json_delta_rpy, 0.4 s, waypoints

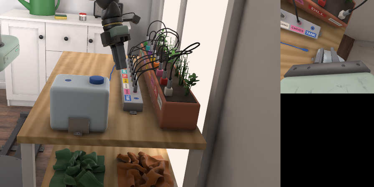R 590 -306 171, 25 -31 -91, 41 -82 40, 23. Base. Camera 540 -1276 470, 12 92 -37, 99 -9 10

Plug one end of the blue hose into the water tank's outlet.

{"arm": {"position": {"x": -28.4, "y": 49.5, "z": -30.9}, "rotation": {"roll": -8.7, "pitch": 19.1, "yaw": 15.0}}, "base": {"forward": 0.0, "left": -0.2, "turn_left": 0.0}}
